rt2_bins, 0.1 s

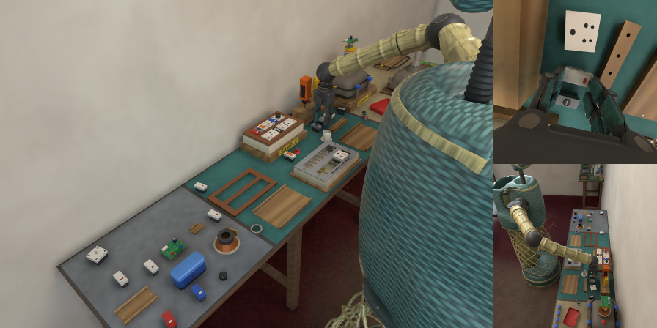R 858 -441 50, 1 0 -100, -97 -23 -1, 45. Camera -212 623 933, 68 -40 -61, -55 -84 -6

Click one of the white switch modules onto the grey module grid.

0 125 129 144 128 128 128 175
